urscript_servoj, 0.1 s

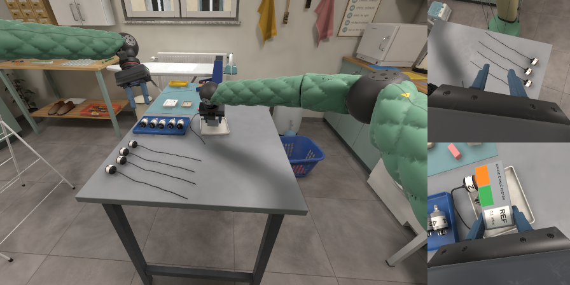R joints 99 5 -107 74 -108 63 -110, 957 201 60, 53 6 -85, 13 -99 1, 55. L joints -50 125 47 91 145 -99 37, 715 414 232, -50 -37 -78, -27 93 -27, 41. Torso joints 546. Camera 152 25 502, 80 17 -57, 21 -98 0
servoj([1.7283, 0.0807, -1.8662, 1.2924, -1.8907, 1.1013, -1.9163]) # right
rq_move(128) # right
servoj([-0.8797, 2.1837, 0.8176, 1.5815, 2.5306, -1.7290, 0.6445]) # left
rq_move(160) # left
set_torso([0.546])

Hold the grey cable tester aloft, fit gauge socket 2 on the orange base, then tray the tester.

servoj([1.7244, 0.0819, -1.8691, 1.2953, -1.8976, 1.0964, -1.9088]) # right
rq_move(152) # right
